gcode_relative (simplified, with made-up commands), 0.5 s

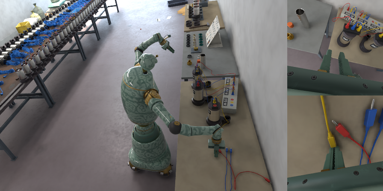R 422 -648 15, -11 -24 -96, 91 -42 0, 2. L 455 346 388, 60 -22 -77, -34 -94 1, 20. Base. Camera -81 -1573 1428, 7 79 -61, 96 -21 -17

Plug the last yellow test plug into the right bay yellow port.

T1 G91 G1 X-8.0 Y4.3 Z0.4 A0.0 B0.0 C0.0 S20.0
